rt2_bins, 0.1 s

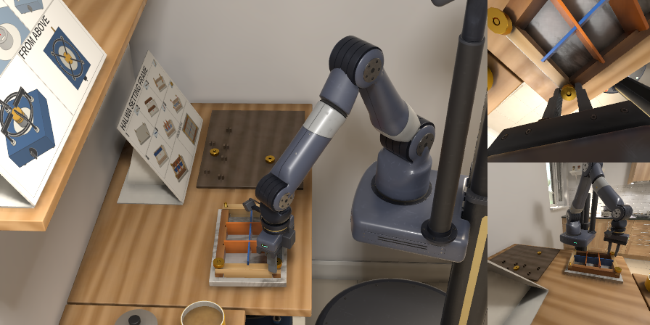R 298 388 913, 1 -1 -100, -14 -99 0, 27. Base. Camera -83 1519 2138, 29 -74 -61, -94 -34 -4

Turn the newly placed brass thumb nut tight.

0 128 128 128 128 128 82 255 128 128 128
